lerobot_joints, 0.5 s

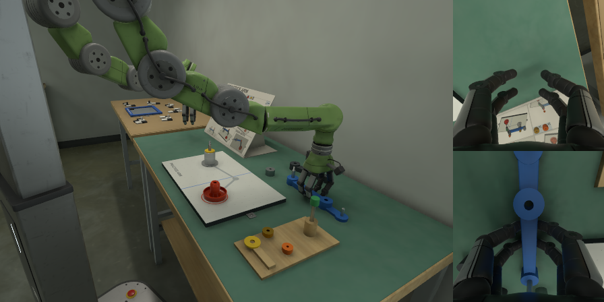R joints 34 22 29 36 147 105 -44, 518 -485 16, 0 0 -100, -92 39 0, 20, tips 19 -16 146, 18 19 146, -18 19 146, -18 -17 146. L joints 5 30 22 48 137 124 -8, 629 242 99, 1 0 -100, 76 64 0, 38, tips 18 27 147, 18 -27 147, -18 -27 147, -18 27 147. Torso joints 819. Base. Camera -227 -744 461, 70 60 -38, 66 -75 2
{"right_j1.pos": 33.5, "right_j2.pos": 22.3, "right_j3.pos": 28.7, "right_j4.pos": 35.8, "right_j5.pos": 147.3, "right_j6.pos": 104.8, "right_j7.pos": -43.5, "right_grip.pos": 16, "right_thumb_x.pos": 18.8, "right_thumb_y.pos": -16.4, "right_thumb_z.pos": 146.1, "right_index_x.pos": 18.4, "right_index_y.pos": 19.2, "right_index_z.pos": 146.1, "right_middle_x.pos": -18.4, "right_middle_y.pos": 18.8, "right_middle_z.pos": 146.0, "right_ring_x.pos": -18.4, "right_ring_y.pos": -16.9, "right_ring_z.pos": 145.8, "left_j1.pos": 4.8, "left_j2.pos": 29.9, "left_j3.pos": 22.3, "left_j4.pos": 47.7, "left_j5.pos": 137.2, "left_j6.pos": 123.5, "left_j7.pos": -7.6, "left_grip.pos": 30, "left_thumb_x.pos": 18.4, "left_thumb_y.pos": 27.3, "left_thumb_z.pos": 146.6, "left_index_x.pos": 18.4, "left_index_y.pos": -27.1, "left_index_z.pos": 146.7, "left_middle_x.pos": -18.4, "left_middle_y.pos": -27.0, "left_middle_z.pos": 146.7, "left_ring_x.pos": -18.4, "left_ring_y.pos": 27.2, "left_ring_z.pos": 146.7, "t1.pos": 819.4, "forward.pos": 0.0, "left.pos": 0.0, "turn_left.pos": 0.0}

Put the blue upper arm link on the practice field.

{"right_j1.pos": 32.6, "right_j2.pos": 16.2, "right_j3.pos": 39.9, "right_j4.pos": 40.1, "right_j5.pos": 140.0, "right_j6.pos": 118.4, "right_j7.pos": -45.2, "right_grip.pos": 4, "right_thumb_x.pos": 18.7, "right_thumb_y.pos": 10.0, "right_thumb_z.pos": 132.6, "right_index_x.pos": 18.4, "right_index_y.pos": -19.0, "right_index_z.pos": 124.8, "right_middle_x.pos": -18.4, "right_middle_y.pos": -17.0, "right_middle_z.pos": 126.0, "right_ring_x.pos": -18.4, "right_ring_y.pos": 18.5, "right_ring_z.pos": 125.3, "left_j1.pos": 4.9, "left_j2.pos": 29.8, "left_j3.pos": 22.4, "left_j4.pos": 47.8, "left_j5.pos": 137.2, "left_j6.pos": 123.6, "left_j7.pos": -7.7, "left_grip.pos": 30, "left_thumb_x.pos": 18.4, "left_thumb_y.pos": 27.3, "left_thumb_z.pos": 146.6, "left_index_x.pos": 18.4, "left_index_y.pos": -27.4, "left_index_z.pos": 146.6, "left_middle_x.pos": -18.4, "left_middle_y.pos": -27.0, "left_middle_z.pos": 146.6, "left_ring_x.pos": -18.4, "left_ring_y.pos": 27.2, "left_ring_z.pos": 146.6, "t1.pos": 819.5, "forward.pos": 0.1, "left.pos": 0.1, "turn_left.pos": 0.0}
